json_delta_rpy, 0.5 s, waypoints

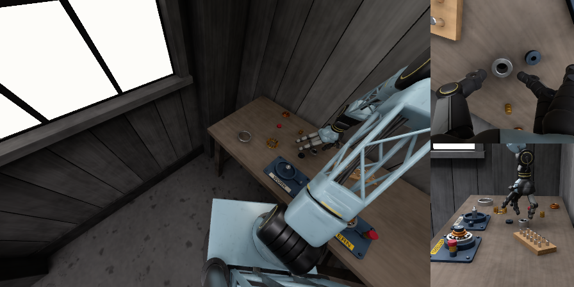R 583 -399 930, -1 0 -100, -1 100 0, 64, tips 0 -45 176, 30 125 157, 0 43 178, -30 125 157. Base. Camera 13 209 1689, 58 5 -81, 9 -100 0

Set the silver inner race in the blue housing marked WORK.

{"arm": {"position": {"x": -1.2, "y": 1.4, "z": -35.1}, "rotation": {"roll": -0.2, "pitch": -0.4, "yaw": -0.4}, "grip": 0.43, "thumb": {"thumb_x": 0.0, "thumb_y": 0.9, "thumb_z": 0.0}, "index": {"index_x": 0.0, "index_y": -0.5, "index_z": 0.3}, "middle": {"middle_x": 0.0, "middle_y": 0.4, "middle_z": 0.0}, "ring": {"ring_x": 0.0, "ring_y": -0.5, "ring_z": 0.3}}}
